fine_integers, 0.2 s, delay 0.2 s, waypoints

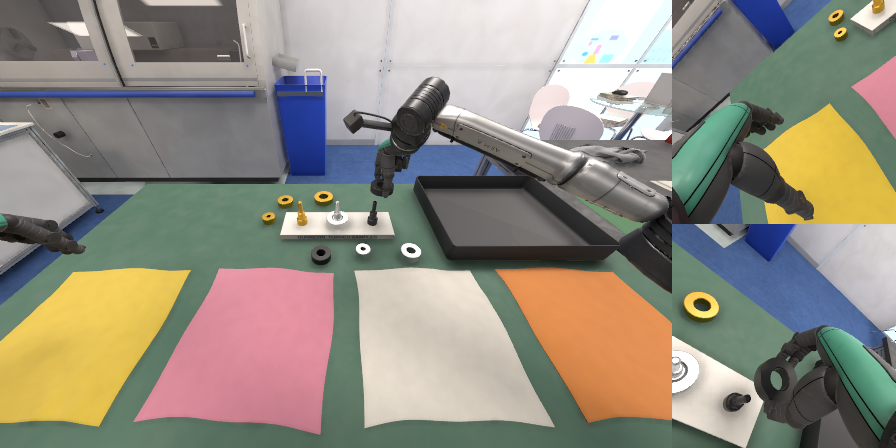R 659 -116 111, -1 0 -100, 100 -1 -1, 48, tips 15 15 124, 24 79 126, 6 77 126, -10 42 56, -22 42 51. L 361 393 149, 0 0 -100, -100 0 0, 96, tips 15 12 123, 21 -106 124, 4 -106 125, -13 -107 122, -28 -104 102. Base. Head 0 28. Camera 191 0 395, 75 0 -66, 0 -100 0
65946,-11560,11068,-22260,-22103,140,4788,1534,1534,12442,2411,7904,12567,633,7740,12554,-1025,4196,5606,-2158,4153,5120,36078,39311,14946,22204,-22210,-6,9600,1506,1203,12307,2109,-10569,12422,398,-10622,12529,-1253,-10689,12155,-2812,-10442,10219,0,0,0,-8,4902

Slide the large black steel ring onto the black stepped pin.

65267,-11121,11122,-22217,-22207,-4,3410,1712,3719,12040,2290,6707,12435,623,6651,12301,-1047,4218,5575,-2113,4153,5117,36016,39307,14990,22204,-22211,5,9600,1506,1203,12307,2109,-10569,12422,398,-10622,12529,-1253,-10689,12155,-2812,-10442,10219,5,21,2,108,4902
